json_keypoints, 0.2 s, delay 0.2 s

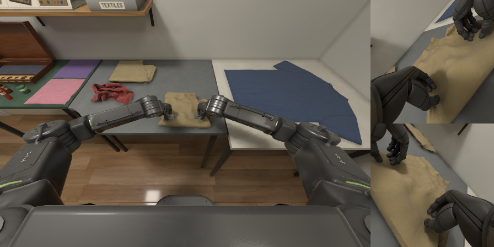R 538 -83 20, 1 1 -100, 97 25 1, 11, tips 13 27 104, 18 51 106, 4 51 105, -11 45 103, -24 46 92. L 534 91 19, 1 0 -100, -97 25 -1, 15, tips 12 -28 103, 17 -55 104, 3 -56 105, -10 -52 103, -23 -53 92. Base. Head 0 54. Camera 125 0 534, 58 0 -81, 0 -100 0
{"right": {"points": [536.6, -83.6, 140.1, 522.5, -86.7, 20.0, 552.5, -79.0, 20.3], "thumb": [12.9, 27.4, 104.0], "index": [17.5, 50.8, 105.7], "middle": [3.5, 51.1, 105.3], "ring": [-10.8, 45.0, 102.6], "little": [-23.6, 46.0, 91.6]}, "left": {"points": [533.3, 91.7, 139.0, 517.0, 95.7, 18.9, 550.9, 87.1, 19.1], "thumb": [12.5, -27.7, 103.1], "index": [17.1, -54.7, 104.3], "middle": [3.0, -55.9, 104.6], "ring": [-10.5, -52.0, 102.7], "little": [-23.3, -53.2, 91.5]}, "base": [0.0, 0.0, 0.000], "head": [0.002, 0.950]}

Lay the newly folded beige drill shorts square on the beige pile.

{"right": {"points": [505.1, -83.7, 137.4, 490.3, -86.9, 17.4, 520.1, -79.2, 17.4], "thumb": [12.4, 27.0, 104.1], "index": [17.6, 49.7, 105.4], "middle": [3.5, 50.8, 105.3], "ring": [-10.7, 45.5, 102.5], "little": [-23.5, 45.9, 91.6]}, "left": {"points": [501.3, 92.3, 135.2, 482.3, 96.8, 15.3, 519.9, 87.3, 15.2], "thumb": [12.5, -24.9, 103.8], "index": [17.1, -56.1, 104.6], "middle": [3.1, -54.8, 104.1], "ring": [-10.5, -51.8, 102.5], "little": [-23.2, -53.2, 91.6]}}
